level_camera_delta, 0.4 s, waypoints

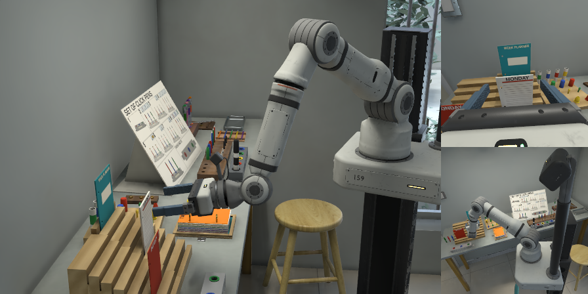R -137 567 1285, -98 17 12, 12 0 99, 110. Base. Camera 1531, 0 32 95, 100 0 0

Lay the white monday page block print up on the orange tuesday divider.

R487555502500500500500 B500500500
